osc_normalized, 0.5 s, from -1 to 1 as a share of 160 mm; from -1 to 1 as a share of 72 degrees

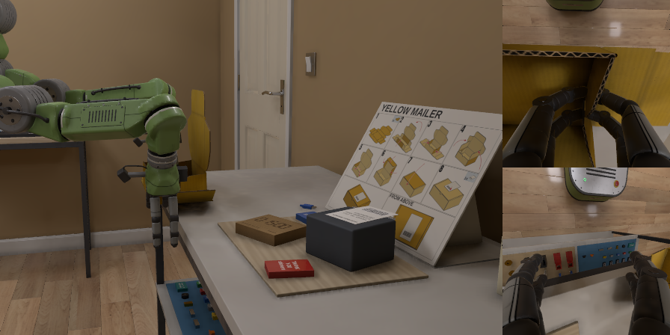R 475 -323 794, 0 34 -94, 0 94 34, 126, tips 18 -73 147, 18 73 147, -18 72 147, -18 -73 147. L 550 96 801, 9 0 -100, 0 100 0, 0, tips 19 9 146, 18 -5 140, -18 -7 140, -18 7 139. Base. Camera 350 -1451 1123, 28 94 -18, 96 -28 0

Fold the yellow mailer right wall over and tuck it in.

[-0.005, 0.123, 0.198, 0.001, -0.001, -0.008, -0.64, 0.000, 0.087, -0.008, 0.000, -0.095, -0.004, 0.000, -0.114, 0.003, 0.000, 0.095, -0.004, 0.000, 0.000, 0.000, 0.000, 0.000, 0.000, 1.00, 0.000, 0.000, 0.000, 0.000, 0.000, 0.000, 0.000, 0.000, 0.000, 0.000, 0.000, 0.000, 0.000, 0.000, 0.000]
